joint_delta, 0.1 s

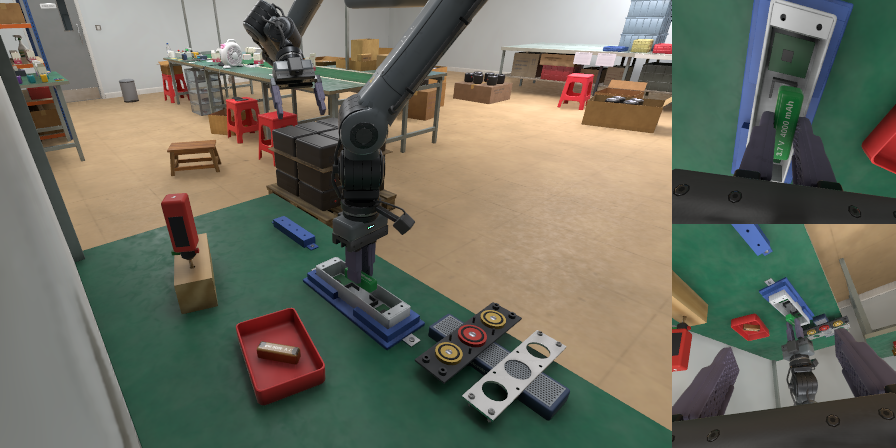R joints 24 27 -51 125 -71 -39 64, 304 54 312, 11 64 -76, -98 18 0, 94. L joints 67 59 -123 88 -38 -10 41, 359 421 81, 0 0 -100, 98 22 0, 21. Torso joints 642. Base. Camera 685 951 515, -41 -78 -47, -88 47 -2

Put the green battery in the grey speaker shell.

L499496498513501487488479 B500500500
